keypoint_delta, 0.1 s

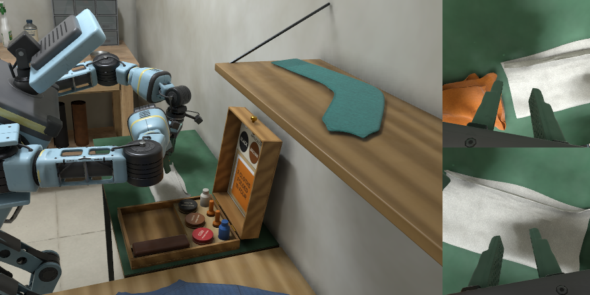R -155 725 1293, 22 96 18, 74 -4 -68, 34. L -144 725 1426, -12 99 -6, -11 -7 -99, 34. Base. Camera 799, 3 44 90, 100 -6 0

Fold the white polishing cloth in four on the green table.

R470506536521497500509496489 L500503503503500496487499497
